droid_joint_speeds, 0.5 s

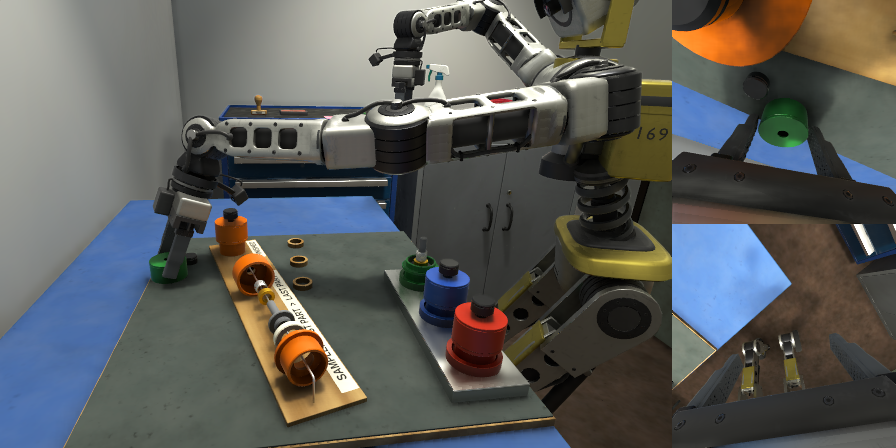R joints 137 38 -123 110 -56 79 -122, 391 -157 1045, 0 0 -100, 0 -100 0, 110. L joints 78 28 -71 29 57 -72 -132, 660 420 860, 27 26 -93, -71 71 0, 63. Torso joints 371. Base. Camera 218 941 1170, 28 -89 -35, -95 -30 3

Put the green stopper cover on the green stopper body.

[0.00, 0.00, 0.00, 0.00, 0.00, 0.00, 0.00, 0.00, -0.01, -0.01, 0.00, -0.02, 0.00, 0.01, -0.01, 0.79, 0.000, 0.000, 0.000, 0.000]
